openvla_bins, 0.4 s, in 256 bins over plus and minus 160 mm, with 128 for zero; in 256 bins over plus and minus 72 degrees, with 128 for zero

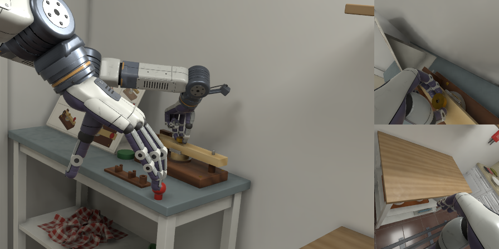R -101 68 717, -8 97 24, 100 8 3, 96, tips 15 -12 123, 21 106 124, 4 106 125, -13 107 122, -28 104 102. L -16 41 1594, -9 97 24, 41 26 -87, 26, tips 16 -27 124, 23 -68 125, 6 -68 124, -10 -40 65, -21 -40 58. Base. Camera 1409, 8 -97 -24

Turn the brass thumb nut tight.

128 128 128 128 128 128 255 128 128 128 128 128 128 128 128 128 128 128 128 128 128 128 128 128 128 122 196 145 24 128 123 127 128 132 127 128 132 127 128 128 126 128 128 127 128 128 128
